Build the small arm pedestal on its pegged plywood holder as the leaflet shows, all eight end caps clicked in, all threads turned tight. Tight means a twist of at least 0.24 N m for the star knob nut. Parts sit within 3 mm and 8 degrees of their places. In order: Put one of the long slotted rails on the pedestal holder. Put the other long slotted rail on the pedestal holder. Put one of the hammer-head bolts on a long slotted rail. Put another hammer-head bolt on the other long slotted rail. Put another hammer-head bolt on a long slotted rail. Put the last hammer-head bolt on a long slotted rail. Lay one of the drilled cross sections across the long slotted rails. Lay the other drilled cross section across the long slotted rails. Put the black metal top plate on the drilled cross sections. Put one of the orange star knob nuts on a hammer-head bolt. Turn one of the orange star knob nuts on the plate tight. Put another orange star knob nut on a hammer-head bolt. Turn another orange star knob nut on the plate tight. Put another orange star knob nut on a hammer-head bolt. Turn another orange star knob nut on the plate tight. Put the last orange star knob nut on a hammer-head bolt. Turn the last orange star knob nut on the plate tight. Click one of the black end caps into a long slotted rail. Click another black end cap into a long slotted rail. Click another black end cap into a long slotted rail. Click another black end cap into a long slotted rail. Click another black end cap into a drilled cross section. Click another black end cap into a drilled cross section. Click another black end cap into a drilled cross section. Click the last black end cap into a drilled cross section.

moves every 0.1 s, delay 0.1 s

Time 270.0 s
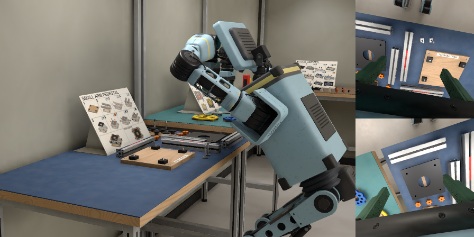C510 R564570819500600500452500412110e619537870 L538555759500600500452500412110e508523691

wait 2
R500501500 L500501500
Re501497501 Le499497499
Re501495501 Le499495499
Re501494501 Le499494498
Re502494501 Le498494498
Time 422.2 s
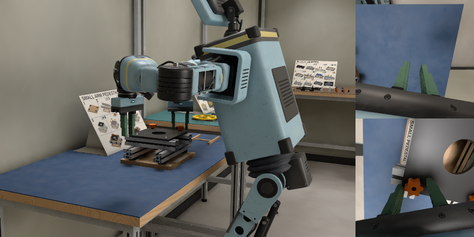C510 R505597737500600499403500475046e531527809 L459579624500600500438500421022e499527558

R500500500500442500500
R500500500500444500500
R500500500500443500500e498494497
R500500500500442500500
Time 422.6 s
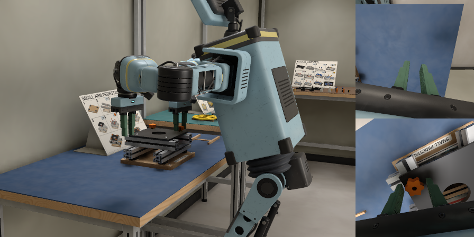C510 R505597737500600499457499410046e531524809 L459579624500600500438500421022e499528558

R500500500500443499500
R500500500500443500500
R499500500500443500500e499494498
R500500500500447500460
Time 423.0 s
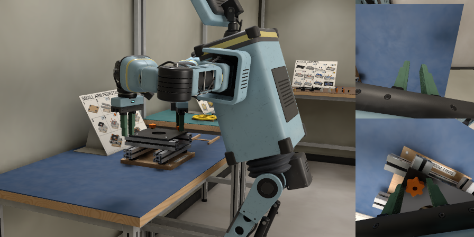C510 R505597737500600499542499409046e531523808 L459579624500600500438500421022e499527558

R500499500500468500460
R500500500500489500460
R500500500500498500469
R500500500500504500500
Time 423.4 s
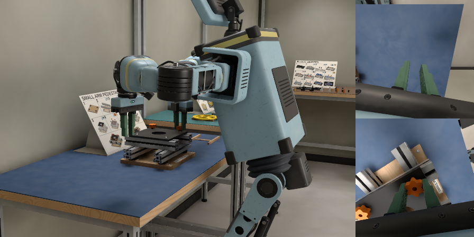C510 R505597737501600499574499433030e531522808 L459579624500600500438500421022e499527558

R500500500501525500500
R500500500501546500500
R500500500500555500500e501502502
R500500501500557500500
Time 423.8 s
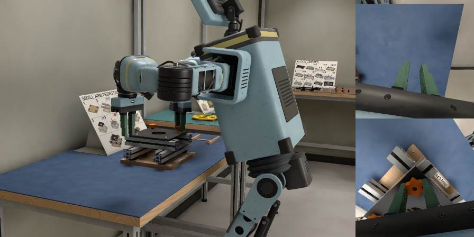C510 R505597737501600499536499407030e530523808 L459579624500600500438500421022e499527558

R500500500500558501500
R500500500500557501500
R499500500500558500500e501502501
R499500500500557500500
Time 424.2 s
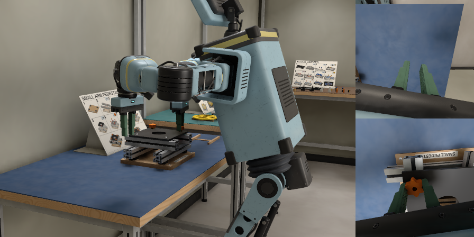C510 R505597737500600499452500413030e531525809 L459578624500600500438500421022e499527558

R499500500500557501500
R499500500500557501500
R499500500500558501500e501503501
R499500500500558501500
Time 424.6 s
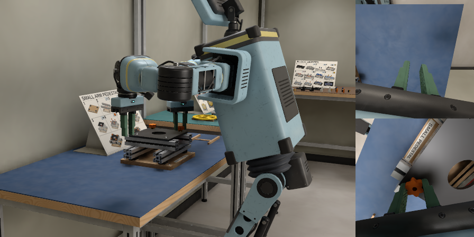C510 R505597737501600499402501481030e531527809 L459579624500600500438500421022e499527558

R499500500500557501500
R499500500501557501500
R499500500501558501500e499503500
R498500500501557501500
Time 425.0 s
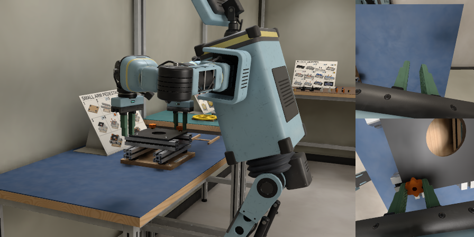C510 R505597737501600499422502563030e531529809 L459578624500600500438500421022e499527558

R498500501501557501500
R499500501501557502500
R499500501501558502500e501503501
R499500501501558501500
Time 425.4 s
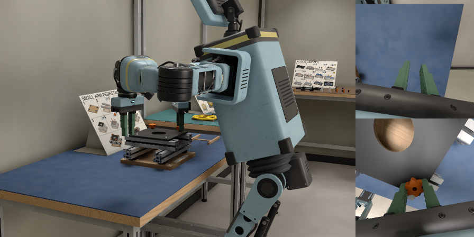C510 R505597737501600499498501600030e532532809 L459578624500600500438500421022e499528558

R499500501501557500500
R499500501501557501500
R499500501501557501500e501504500
R499500501501554501500
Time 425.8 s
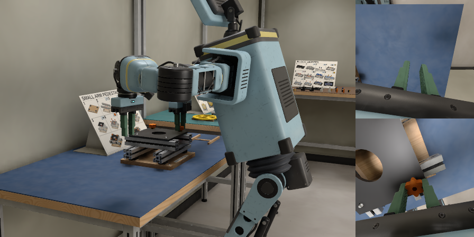C510 R505597737501600499575500566030e532535810 L459578624500600500438500421022e499528558

R499500501500533500500
R499500501500511500500
hold
hold
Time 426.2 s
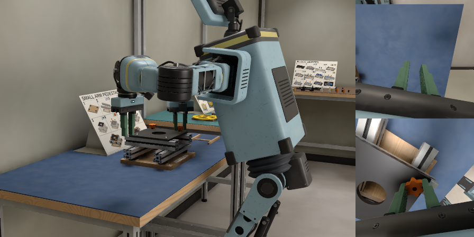C510 R505597737501600499595499530030e532536810 L459579624500600500438500421022e499528558

R499500501501500501516
hold
hold
R501501500
